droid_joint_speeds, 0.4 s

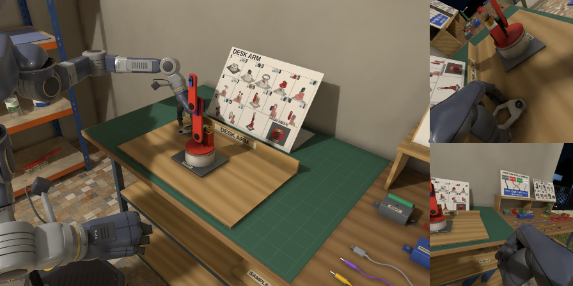R joints 77 35 -18 118 81 -103 5, 382 -331 146, 29 53 -79, 95 -3 32, 0, tips 21 44 81, 17 48 124, 6 43 74, -10 40 66, -22 39 60. L joints 60 85 -86 77 103 -65 -35, 549 283 26, -5 4 -100, -65 75 7, 54, tips 15 -12 124, 24 -81 125, 6 -81 125, -10 -40 66, -21 -39 60. Torso joints 458. Base. Camera 443 -799 657, 16 82 -55, 98 -18 3

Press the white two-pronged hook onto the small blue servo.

[0.00, 0.00, 0.00, 0.00, 0.00, 0.00, 0.00, 1.00, 0.000, 0.000, 0.000, 0.000, 0.000, 0.000, 0.000, 0.000, 0.000, 0.000, 0.000, 0.000, 0.000, 0.000, 0.000, 0.00, -0.01, -0.01, -0.01, -0.01, 0.01, -0.01, 0.53, 0.000, -0.013, 0.000, 0.000, 0.012, 0.000, 0.000, 0.012, -0.001, 0.000, 0.000, 0.000, 0.000, 0.000, 0.000, 0.000, 0.000, 0.000, 0.000]
